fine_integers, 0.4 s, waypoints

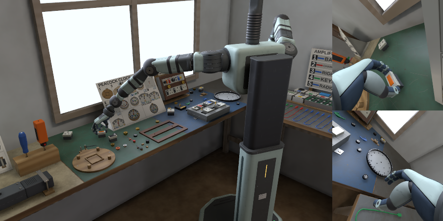R 439 -276 114, 0 1 -100, 100 0 0, 54, tips 13 6 104, 20 72 105, 6 73 105, -8 34 55. L 348 745 33, 0 0 -100, -3 -100 0, 40, tips 13 -13 104, 20 -65 105, 5 -65 105, -8 -34 54. Base. Camera -1175 841 800, 87 -28 -40, -31 -95 -2
43924,-27634,11449,-22232,-22162,-136,5386,1283,588,10400,2017,7203,10517,573,7265,10494,-824,3370,5534,34804,74519,3329,31392,-518,-40,4009,1283,-1260,10440,1958,-6512,10523,509,-6546,10506,-819,-3413,5413,0,0,0

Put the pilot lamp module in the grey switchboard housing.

43915,-27659,11446,-22119,-22244,-49,5376,1206,548,10401,2014,7256,10515,571,7246,10491,-826,3369,5544,34858,74623,6840,31401,-517,-40,2509,1580,-4704,9288,1764,-4509,10023,433,-4699,9903,-818,-3412,5147,-4,-20,-2
